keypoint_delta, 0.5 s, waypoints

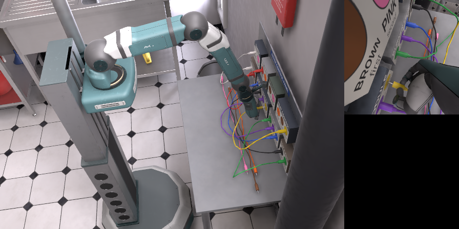R 239 1256 1046, 41 69 60, -8 68 -73, 2, tips 18 34 106, 18 58 108, 7 45 64. Camera 1359, -10 76 64, 99 13 0

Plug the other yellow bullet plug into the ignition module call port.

R505497498498504497499498504t500504498i501496498m500500500
